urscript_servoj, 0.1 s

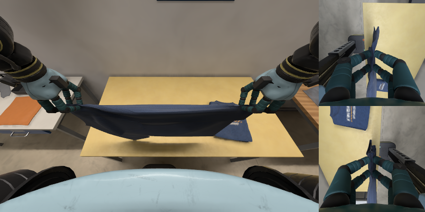R joints 97 86 -70 135 109 -109 -128, 315 -301 531, 0 -1 -100, -100 0 0, 2, tips 18 -10 129, 19 9 129, -19 8 129, -19 -10 130. L joints 110 84 -83 134 -70 107 53, 317 290 531, 0 0 -100, 100 0 0, 2, tips 19 10 129, 19 -8 128, -19 -8 129, -19 8 129. Torso joints 945. Base. Head 0 57. Camera 122 0 831, 54 0 -84, 0 -100 0
servoj([1.6912, 1.4990, -1.2268, 2.3491, 1.9039, -1.8942, -2.2399]) # right
rq_move(250) # right
set_thumb([0.018, -0.010, 0.129]) # right
set_index([0.019, 0.009, 0.129]) # right
set_middle([-0.019, 0.008, 0.129]) # right
set_ring([-0.019, -0.010, 0.130]) # right
servoj([1.9126, 1.4709, -1.4571, 2.3466, -1.2175, 1.8627, 0.9284]) # left
rq_move(250) # left
set_thumb([0.019, 0.010, 0.129]) # left
set_index([0.019, -0.008, 0.128]) # left
set_middle([-0.019, -0.008, 0.129]) # left
set_ring([-0.019, 0.008, 0.129]) # left
set_torso([0.945])
set_base([0.000, 0.000, 0.0000])
set_head([-0.0013, 1.0000])

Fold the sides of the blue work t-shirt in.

servoj([1.6916, 1.4998, -1.2263, 2.3496, 1.9042, -1.8945, -2.2403]) # right
rq_move(255) # right
set_thumb([0.018, 0.016, 0.113]) # right
set_index([0.019, -0.026, 0.102]) # right
set_middle([-0.019, -0.028, 0.101]) # right
set_ring([-0.019, 0.027, 0.101]) # right
rq_move(255) # left
set_thumb([0.019, -0.015, 0.113]) # left
set_index([0.019, 0.027, 0.102]) # left
set_middle([-0.019, 0.027, 0.102]) # left
set_ring([-0.019, -0.027, 0.102]) # left
set_head([-0.0033, 1.0000])
